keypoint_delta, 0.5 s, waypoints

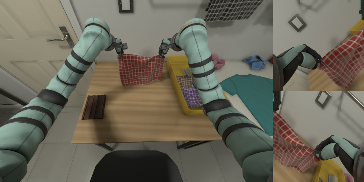R 128 304 451, -17 97 16, -9 -17 98, 0, tips 15 38 103, 18 47 105, 4 42 103. L -78 302 452, 16 97 16, -5 18 -98, 0, tips 11 -41 101, 17 -47 105, 3 -46 104. Base. Head 0 46. Camera 550, 0 81 59, 100 0 0

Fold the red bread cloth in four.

R504473518494498506494497506t503527484i499478489m500493496 L497472517506499508506498507t506476485i499522489m501509495 B500500500
